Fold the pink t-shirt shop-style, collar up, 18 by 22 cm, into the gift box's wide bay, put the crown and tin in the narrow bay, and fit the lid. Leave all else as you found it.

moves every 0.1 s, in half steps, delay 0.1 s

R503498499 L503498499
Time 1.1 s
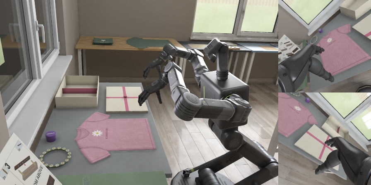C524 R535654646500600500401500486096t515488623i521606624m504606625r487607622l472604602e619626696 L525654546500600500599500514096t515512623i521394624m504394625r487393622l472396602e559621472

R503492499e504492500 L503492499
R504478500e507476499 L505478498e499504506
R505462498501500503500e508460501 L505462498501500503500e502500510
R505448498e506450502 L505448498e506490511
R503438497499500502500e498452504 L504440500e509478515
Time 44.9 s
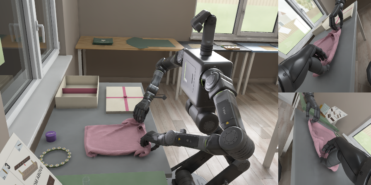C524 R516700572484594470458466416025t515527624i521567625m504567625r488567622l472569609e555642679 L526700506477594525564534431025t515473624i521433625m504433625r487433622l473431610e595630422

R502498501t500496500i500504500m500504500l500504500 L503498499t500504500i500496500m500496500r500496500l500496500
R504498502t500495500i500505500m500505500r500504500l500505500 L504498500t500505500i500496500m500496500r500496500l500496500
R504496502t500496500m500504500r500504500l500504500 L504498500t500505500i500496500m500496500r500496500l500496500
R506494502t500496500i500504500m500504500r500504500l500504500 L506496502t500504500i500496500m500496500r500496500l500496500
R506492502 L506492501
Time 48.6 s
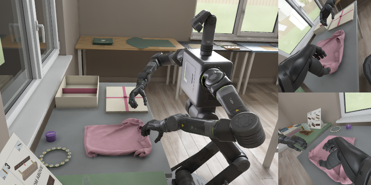C524 R510660556538541417409503460043t515518624i521576625m504576625r488576622l472578609e543633677 L527680499483597518566524429044t514483624i521424625m504423626r487423622l473421610e599613418

R408422471432542396500e467518470
R393426480428542390500e466518468
R377432492425540387500e465516465
R369444504421538385500e465514465
R360460515417540381500e464512462
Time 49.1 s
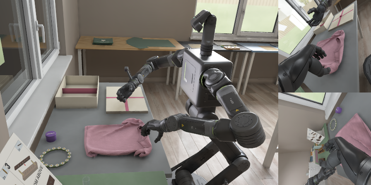C524 R483639550505461408428562469043t515518624i521576625m504576625r488576622l472578609e534637669 L527680499483597518566524429044t514483624i521424625m504423626r487423622l473421610e599613418

R358478525415540380500e463508460
R360498531412540381500e461506459
R369516535408538386500e462504457
R380534535405540387500e463502455
R396548533406542391500e465500456
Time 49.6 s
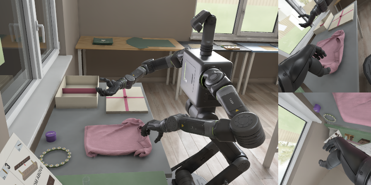C524 R447637559426443463484567428043t515518624i521576625m504576625r488576622l472578609e525639658 L527680499483597518566524429044t514483624i521424625m504423626r487423622l473421610e599613418

R413562530408542397500e465498454
R431572522408544401500e467498455
R450574515410546406500e470496454
R467576505415548410500e470494454
R481572498419550415500e472492455
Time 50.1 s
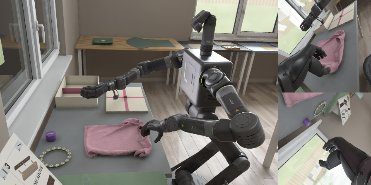C524 R427656567403516518483506402043t515518624i521576625m504576625r488576622l472578609e517639647 L527680499483597518566524429044t514483624i521424625m504423626r487423622l473421610e599613418

R495568491425550422500e475492458
R506560485432550427500e478492460
R516552483439550434500e479490463
R520544478444548438500e480490465
R525538478452546444500e484492467
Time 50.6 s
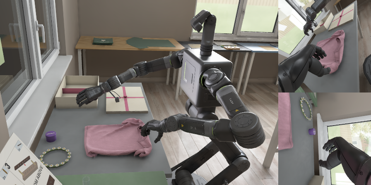C524 R428673564439576523442477422043t515518624i521576625m504576625r488576622l472578609e513637639 L527680499483597518566524429044t514483624i521424625m504423626r487423622l473421610e599613418

R526530476459542449500e487492470
R525522478466538457500e488492473
R524516480472534464500e490492478
R522512484479528469500e493494482
R517506486483522475500e494494484
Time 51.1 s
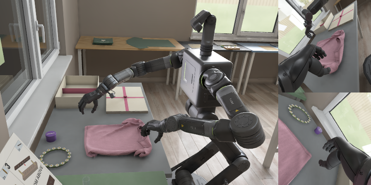C524 R435681558481598507411486456043t515518624i521576625m504576625r488576622l472578609e509635632 L527680499483597518566524429044t514483624i521424625m504423626r487423622l473421610e599613418

R513504490488516482500e496496489
R509502493491512490500e497498492
hold
hold
hold
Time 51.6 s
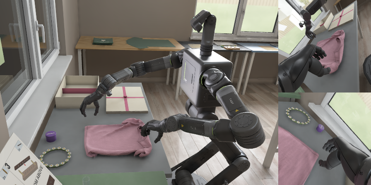C524 R439683555495600498405495469043t515518624i521576625m504576625r488576622l472578609e508634630 L527680499483597518566524429044t514483624i521424625m504423626r487423622l473421610e599613418

hold
hold
R503498503
hold
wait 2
R501498503 L483500504499500497500
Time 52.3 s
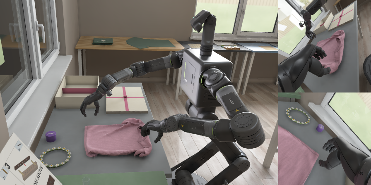C524 R439683555495600498405494469043t515518624i521576625m504576625r488576622l472578609e508634630 L527680499483597518566524429044t514483624i521424625m504423626r487423622l473421610e599613418

R501500503 L462500507497498497500t501500500i500501500m500501500l500501500
R501502503 L443502510497498497500e446524503
R499504502 L436502511495498496500
R499504502 L428502510495498496500
R502504501t501501500i500499500 L423502512494496498500t500499500r500501500
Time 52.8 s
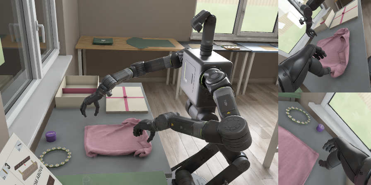C524 R439684555495600498405494469043t515518624i521576625m504576625r488576622l472578609e508635630 L516681500486598515568521429043t515483624i521425625m504424625r487423622l472422610e590617419

R502504501 L416502512496496498500
R502504501 L414504513496498498500
R501504503 L409504513497498497500
R501504503r500499500l500499500 L407504514497498497500m500501500
R501504503m500499500 L407502514494496498500
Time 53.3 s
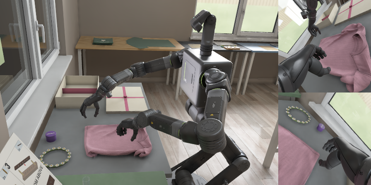C524 R439685555495600498405494469042t515518624i521575625m504576625r488576622l472578609e509635630 L495683503489599512570516430043t515482624i521425625m504424625r487424622l472422610e572624425

R502506501 L409504515494496498500e422508540
R502506501 L410504515
R502506501t500499500 L413506514496498498500r500501500l500501500
R502506501t500501500 L420506513496498498500t500499500i500501500
R502508501 L424506515494496498500
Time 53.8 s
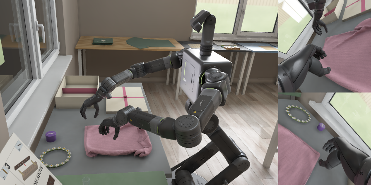C524 R439687555495600498405494469042t515518624i521575625m504575625r488575622l472578609e509636630 L472684507492599509572512432042t515482624i521425625m504425625r487424622l472422610e554627435

R502508501 L431506514494496498500
R502508501i500499500m500499500r500499500l501499500 L439508515496496498500
R502508501t500503500i500497500 L448510514496498498500
R502510501t500500501i500499500 L459510515497498497500
R500510500 L466512513
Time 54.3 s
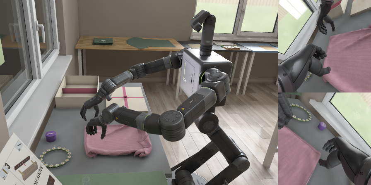C524 R439690555495600498405495469038t515520624i521573625m504574625r488575622l473577609e509637629 L456687510494600505574508433041t515481624i521425625m504425625r487425622l472423610e541629446

R500512500501500498500 L473516512
R503516499 L477522514
R503520497 L478526515497500501500
R503524499 L479530513e479508532
R503524499 L481530514
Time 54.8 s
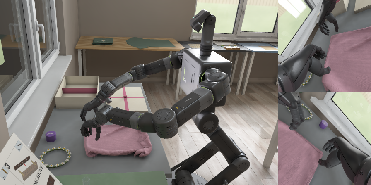C524 R439694554496600499405496469040t515519625i521574625m504574625r488574622l473577609e510639628 L450692513495600504574506433041t515481624i521425625m504425625r487425622l472423610e535632455

R502526501 L482530512500500500500
R502524501501500498500 L486532511
R502524501 L491528507
R503522499 L496524505498500499500
R503520499 L499520502
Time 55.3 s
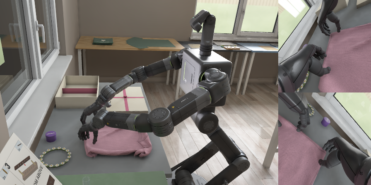C524 R439701554497600499405497469040t515519625i521574625m504574625r488574622l473577609e511642626 L446700515496600504574506433041t515481624i521425625m504425625r487425622l472423610e532635462

R503516499 L502518501
R502514501 L502516501
R502512501 L502512501
R502508501t500500499 L502506501
Rt500501499
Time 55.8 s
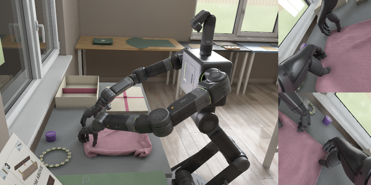C524 R439704554497600499405496469040t515519625i521574625m504574625r488574622l473577609e511644625 L445704516496600503574505433041t515481624i521425625m504425625r487425622l472423610e532637465

Lt499499500
hold
hold
R501506503499500502500i500499500r500497500l500497500 L502506501498500499500t500498500i500501500m500501500r500504500l500504500
Rt501506500i500496500m500498500r500494500l500494500 L502506501497500497500t500493499i500504499m500502499r500506500l500506500
Rt501512498i500493499m500497499 Lt501486498i500507499m500504499
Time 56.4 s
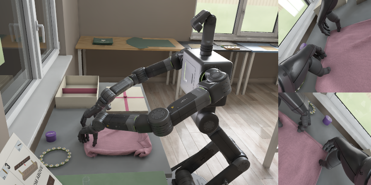C524 R439704554496600499405496469040t515519624i521573625m504574625r488573622l473575609e511644624 L445704516497600502574504433041t515481624i521426625m504426625r487427622l472425610e531637465

Rt501519497i500491498m500495499r500496500l500496500 Lt501480496i500510498m500505499r500503500l500503500
Rt501515497i500493498m500495499r500497500l500497500 Lm500505499r500503500l500503500
Rt501506500r500497500l500496500 Lt501493499m500504500r500504500l500504500
Rt500498501i500499500m500498500r500496500l500496500 Lt500502501i500502500r500505500l500505500
Rt500495502i500500501r500496500l500496500 Lt500506502i500500501
